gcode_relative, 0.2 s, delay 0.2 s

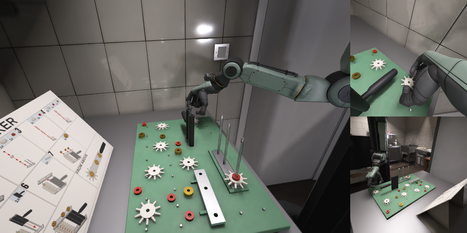R 556 -216 79, 30 18 -94, 46 -89 -3, 26, tips 22 25 129, 22 88 131, 8 52 90, -14 48 80. Base. Camera 631 481 422, 2 -89 -46, -100 0 -4

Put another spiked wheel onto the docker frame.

G91 G1 X0.2 Y-2.6 Z-12.6 A0.0 B0.0 C0.0 S26.6
